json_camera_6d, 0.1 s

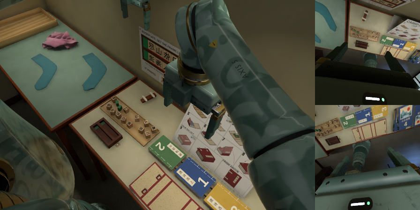R 67 23 479, -1 65 76, 68 56 -47, 110. L -82 -321 831, -1 64 76, 72 54 -44, 110. Base. Camera 994, 1 -64 -77
{"right": {"position": [0.067, 0.023, 0.479], "rotation": [0.729, -0.515, 0.450, 0.684, 0.559, -0.468], "gripper": 0.110}, "left": {"position": [-0.082, -0.321, 0.831], "rotation": [0.698, -0.544, 0.466, 0.716, 0.538, -0.445], "gripper": 0.110}, "base": [0.000, 0.000, 0.000]}

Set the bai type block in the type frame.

{"right": {"position": [0.066, 0.024, 0.480], "rotation": [0.729, -0.515, 0.450, 0.684, 0.559, -0.468], "gripper": 0.110}, "left": {"position": [-0.082, -0.320, 0.831], "rotation": [0.698, -0.544, 0.466, 0.716, 0.538, -0.445], "gripper": 0.110}, "base": [0.000, 0.000, 0.000]}
